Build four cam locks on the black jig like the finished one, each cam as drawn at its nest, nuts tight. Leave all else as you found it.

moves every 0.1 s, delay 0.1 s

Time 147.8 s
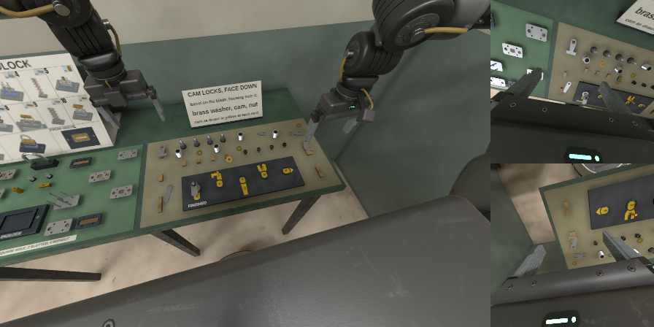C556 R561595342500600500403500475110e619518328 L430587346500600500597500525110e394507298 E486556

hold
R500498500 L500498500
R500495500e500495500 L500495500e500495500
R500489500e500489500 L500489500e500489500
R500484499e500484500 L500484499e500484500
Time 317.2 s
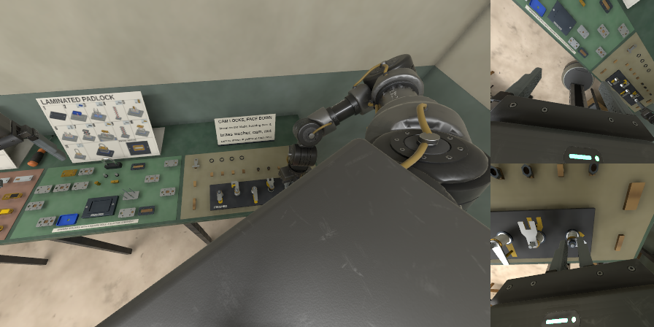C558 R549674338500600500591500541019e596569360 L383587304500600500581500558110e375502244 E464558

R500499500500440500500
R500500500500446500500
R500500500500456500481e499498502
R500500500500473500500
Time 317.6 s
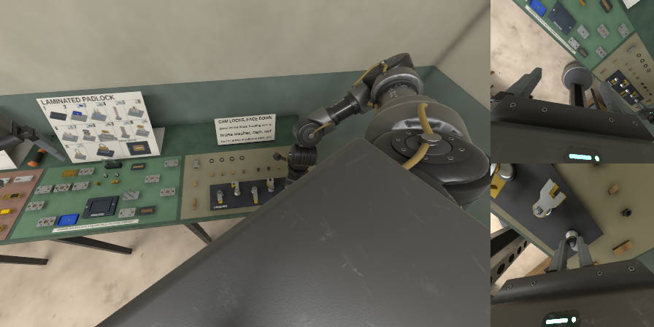C558 R550675338500600500529500596019e596569360 L383587304500600500581500558110e375502244 E464558

hold
hold
R500500500500500501500
hold
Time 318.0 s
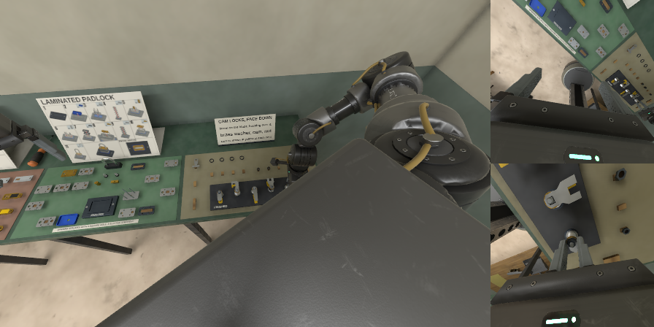C558 R550674338500600500506500600019e595568360 L383587304500600500581500558110e375502244 E464558

R500500499500500500500
hold
R500500500500503500500
R500500500500518500500
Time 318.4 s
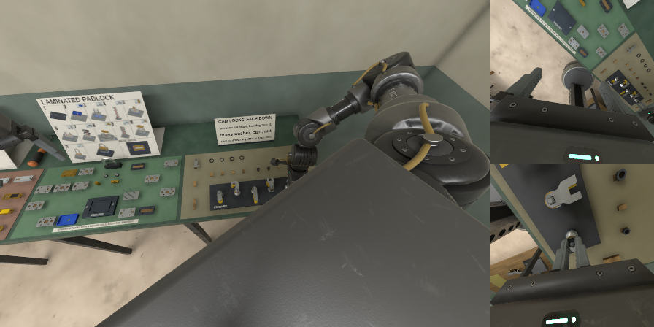C558 R550675338500600500506500600012e595568360 L383587304500600500581500558110e375502244 E464558

R500500500500536500500
R500500500500549500500
R500500500500556500500e500500500
R500500500500560500500
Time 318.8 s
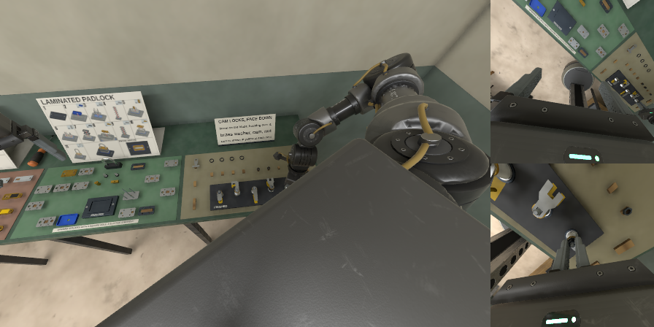C558 R550675338500600500558500581012e596569360 L383587304500600500581500558110e375502244 E464558

R500500500500560500500
R500500500500559500500
R500500500500560500500e500500500
R500500500500560500500
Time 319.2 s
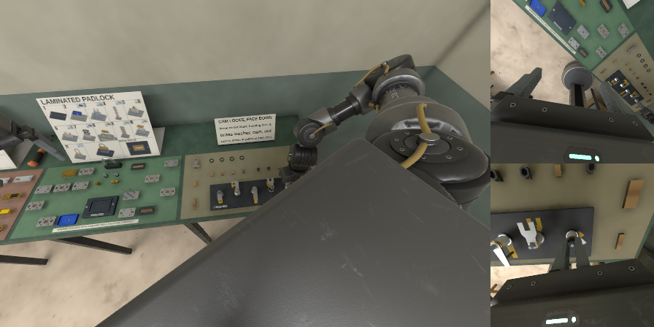C558 R550675338500600500598500518012e597569359 L383587304500600500581500558110e375502244 E464558

R500500500500560500500
R500500500500560500500
R500500500500559500500e498499501
R500500500500560499500
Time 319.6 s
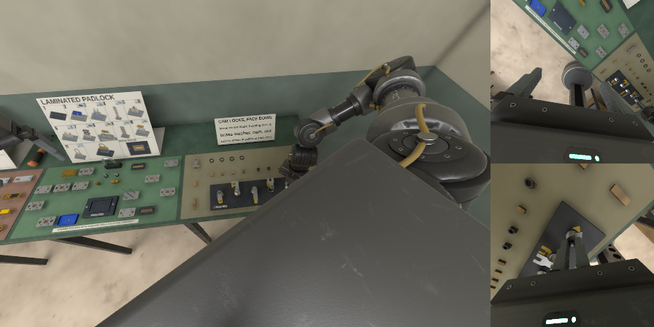C558 R550675337500600500576500435012e598570359 L383587304500600500581500558110e375502244 E464558

R500500501500560499500
R500500500500560500500
R500500500501560500500
R500500500501561500500
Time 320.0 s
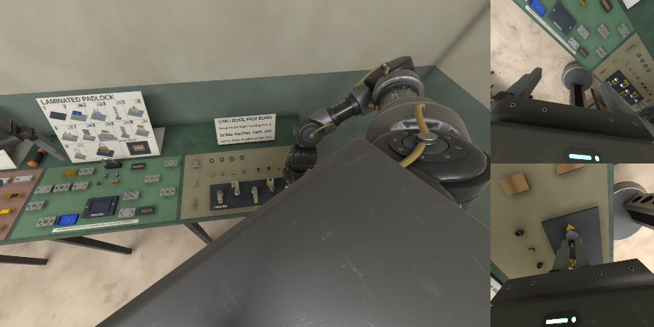C558 R550675337500600500499500400012e598570359 L383587304500600500581500558110e375502244 E464558

R500500501500559500500e500500500
R500500501500554500500
R500500500500544500500
R500500500500526500500
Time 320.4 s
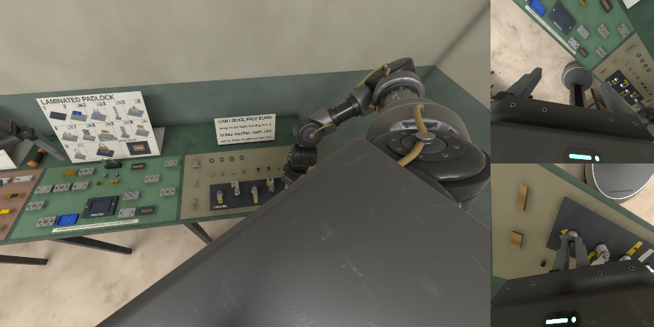C558 R550675338500600500424500435012e598571359 L383586304500600500581500558110e375502244 E464558

R500500500500510500500
hold
hold
R500500500500500500510
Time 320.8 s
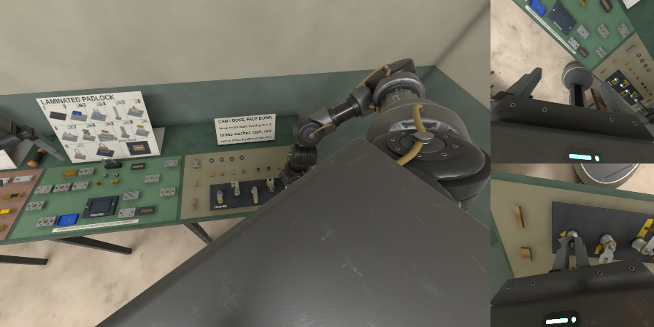C558 R550675338500600500411500455012e598571358 L383586304500600500581500558110e375502244 E464558

R500500500500500500507
hold
hold
hold
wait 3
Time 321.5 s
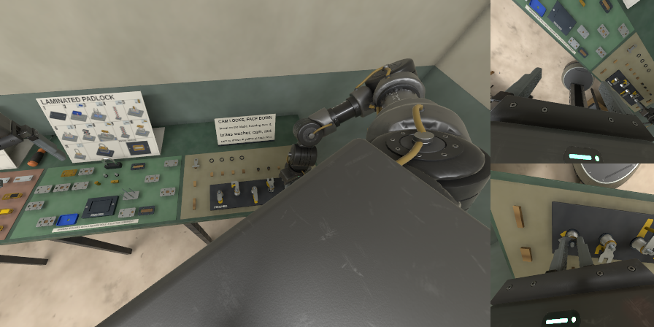C558 R550675338500600500411500455019e598571358 L383586304500600500581500558110e375502244 E464558

R500500500500497500500
R500500500500482500500
R500500500500464500500e498498502
R500500500500451500500
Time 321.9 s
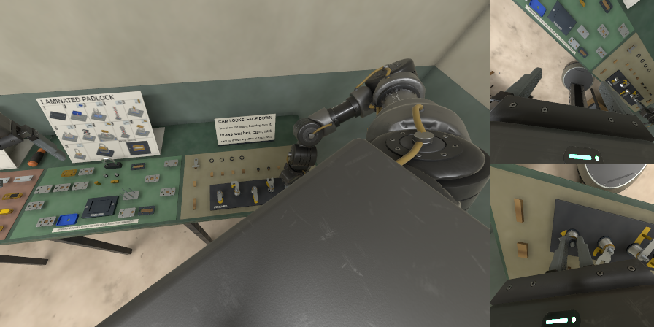C558 R550675338500600500420500440019e598571358 L383586304500600500581500558110e375502244 E464558

R500500500500444500500
R500499500500441500500e499498501
R500499500500440500500
R500500500500440500500
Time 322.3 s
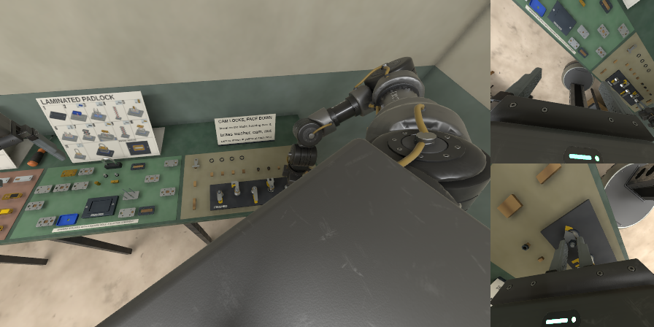C558 R550675338500600500490500401019e597570359 L383587304500600500581500558110e375502244 E464558

R501501499500440500500e498499501
R500500500500440500500
R499499500500440500500
R500499500500440500500
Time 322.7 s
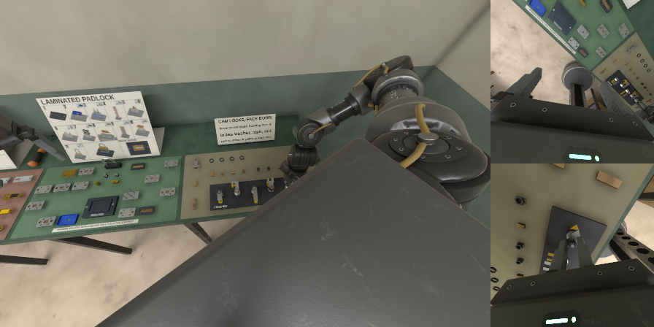C558 R550675338500600500570500429019e597570359 L383587304500600500581500558110e375502244 E464558

R500500500500440501500e500496501
R500500500500440501500
R500500500500440500500
R500500499500441500500
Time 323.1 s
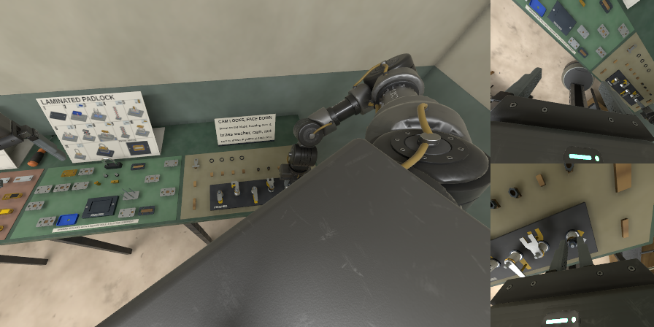C558 R550675338500600500600500509019e596569360 L383587304500600500581500558110e375502244 E464558

R500500500500440500500
R501500500500440500500e497497502
R500500500500441500500
R499499500500447500500
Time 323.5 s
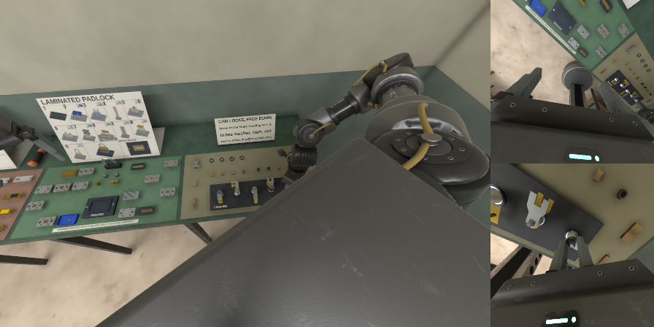C558 R550675338500600500556500583019e596569360 L383587304500600500581500558110e375502244 E464558

R500499499500455500481
R500500500500473500500
hold
R500500500
